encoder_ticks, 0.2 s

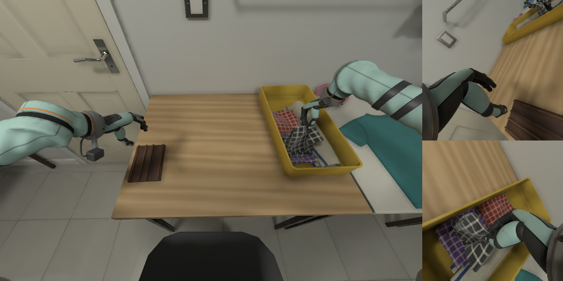R joints 61 72 -49 89 111 -95 41, 517 -356 124, -42 -13 -90, 86 26 -44, 0, tips 13 36 103, 17 47 105, 3 48 104. L joints 32 82 -21 137 79 -65 52, 431 223 182, 15 -8 -99, -85 50 -17, 44, tips 13 -11 105, 18 -67 105, 3 -68 105. Torso joints 233. Base. Head 0 46. Camera 143 0 548, 59 0 -81, 0 -100 0
2744,2869,1485,3063,3309,962,2514,0,13,36,103,17,47,105,3,48,104,2407,2977,1807,3601,2946,1314,2645,44,13,-11,105,18,-67,105,3,-68,105,233,0,0,2048,2047,2570

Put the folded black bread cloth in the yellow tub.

2763,2832,1469,3007,3307,943,2514,0,18,65,86,16,26,94,4,38,100,2407,2977,1807,3601,2946,1314,2645,44,13,-11,105,18,-67,105,4,-68,105,233,0,0,2048,2047,2570
